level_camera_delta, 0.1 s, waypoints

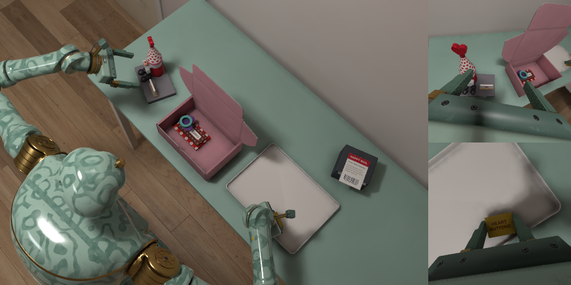R 222 1419 288, 39 91 15, 38 0 -93, 54. L -265 1204 753, 80 58 18, 22 1 -98, 110. Base. Camera 1439, 1 93 38, 100 -1 0

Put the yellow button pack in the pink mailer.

R490460510501500500498 L520500510500518501495 B500500500
